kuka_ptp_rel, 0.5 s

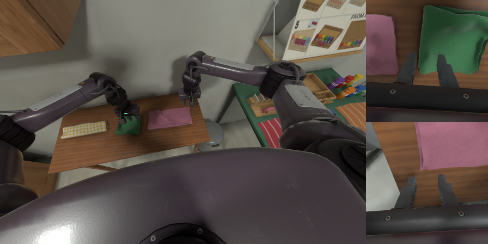R joints 71 30 -86 81 -76 -21 140, 539 -131 856, 14 0 -99, 5 100 1, 34. L joints 69 40 -87 85 -75 -17 126, 505 197 834, 5 0 -100, 12 99 0, 32. Torso joints 767. Base. Head -12 63. Camera 119 -12 1458, 44 -9 -89, -20 -98 0

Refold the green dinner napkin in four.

L: PTP_REL {A1 -1.83, A2 -4.20, A3 -1.79, A4 -5.62, A5 1.55, A6 -2.10, A7 -0.75}
